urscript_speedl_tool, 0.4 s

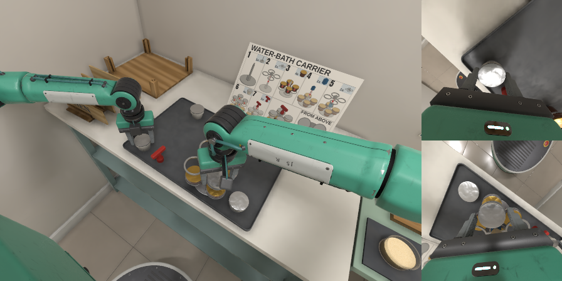R 49 504 277, 0 100 0, -98 0 -20, 71. L -217 582 464, 0 100 0, 98 0 18, 58. Base. Camera 628, 4 77 63, 100 -6 0

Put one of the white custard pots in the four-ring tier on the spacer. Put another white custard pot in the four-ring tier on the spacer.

speedl(in_tool([0.031, -0.013, -0.049, 0.00, 0.01, -0.41]), a=5) # right
rq_move(90) # right
speedl(in_tool([-0.012, 0.022, -0.085, 0.00, 0.00, 0.00]), a=5) # left
rq_move(131) # left
set_base([0.000, 0.000, 0.000])
